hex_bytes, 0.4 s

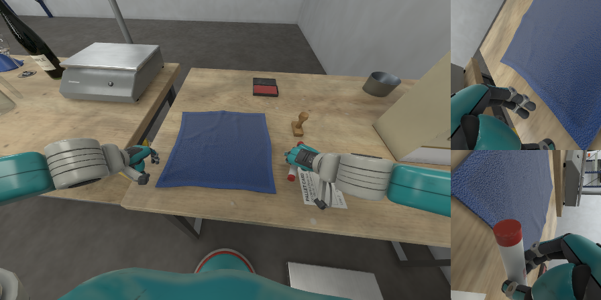R 180 333 213, 30 84 45, -82 -1 57, 11, tips 11 19 82, 16 39 83, 3 42 83, -6 28 37, -14 28 34. L -184 328 194, 1 100 0, -19 0 -98, 29, tips 10 -11 82, 16 -50 83, 4 -50 82, -6 -26 44, -14 -26 40. Camera 393, 0 80 60, 100 0 0

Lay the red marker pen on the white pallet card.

8524FD94E8647AF8B0FEB8008008008008008008008008008008008008008008008058037FE8008008008B5800800800800800800800800800800800800800800800
